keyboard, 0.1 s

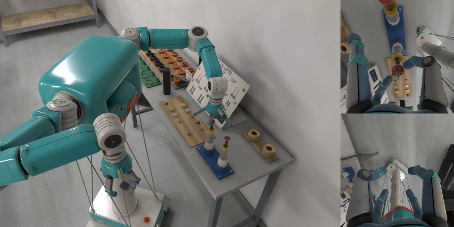R -149 683 450, 0 100 0, -92 0 39, 62, tips 0 -38 123, 38 0 123, 0 38 123, -38 0 123. L 194 896 922, 0 100 0, -45 0 -90, 35, tips 0 24 111, 90 0 114, 0 -24 111, -92 0 113. Base. Camera 1120, -1 67 74, 100 1 0

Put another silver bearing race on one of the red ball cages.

R> x1 L> r8 x1 ring -1 0 -1
